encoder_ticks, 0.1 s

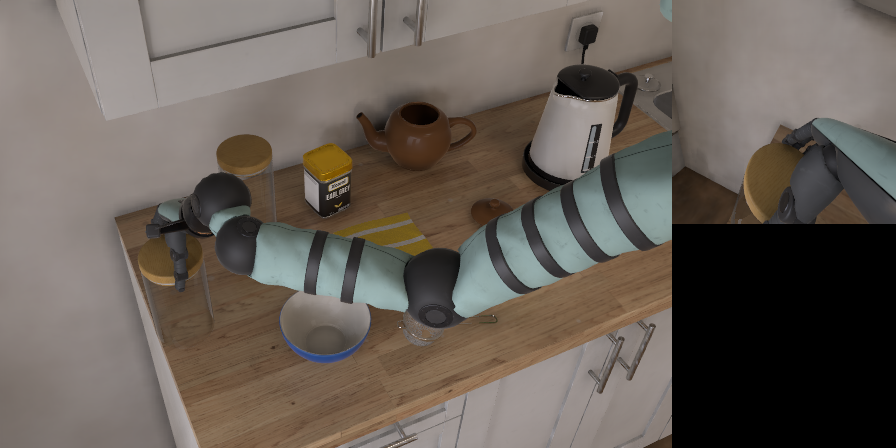R joints -54 38 67 51 -59 5, 497 479 174, 4 25 -97, 100 -1 4, 96, tips 15 -14 121, 26 105 125, 5 106 125, -16 101 122, -38 96 106. Torso joints 467. Base. Camera -366 592 1042, 66 -30 -69, -42 -91 0
1433,2478,2808,2628,1375,2104,96,15,-14,121,26,105,125,5,106,125,-16,101,122,-38,96,106,467,0,0,2048

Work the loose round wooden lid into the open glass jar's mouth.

1433,2478,2808,2628,1375,2104,96,15,-18,119,27,116,120,5,111,123,-17,111,119,-40,103,102,467,0,0,2048
